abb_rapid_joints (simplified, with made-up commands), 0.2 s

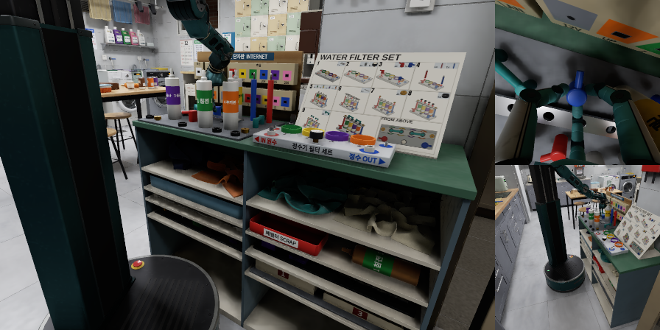R joints -74 41 32 44 -54 94, 177 546 808, 5 12 -99, 72 -69 -5, 30, tips 0 -24 153, 19 11 153, -21 12 153. Torso joints 745. Base. Camera 384 -621 983, -6 94 -35, 100 7 2
MoveAbsJ [-73.7,40.8,31.9,44.3,-53.7,93.8], v10, fine, tool0;
g_MoveTo 29.9;
Set_thumb [0.0,-23.9,152.6];
Set_index [19.1,11.0,153.3];
Set_middle [-20.7,11.9,152.9];
Set_torso [745.1];
Set_base [0.0,0.0,0.0];

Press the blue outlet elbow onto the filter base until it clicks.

MoveAbsJ [-73.7,40.9,31.7,44.3,-53.7,93.7], v10, fine, tool0;
g_MoveTo 12.1;
Set_thumb [0.0,-4.7,142.6];
Set_index [-6.5,-3.5,136.3];
Set_middle [3.8,-2.0,137.3];
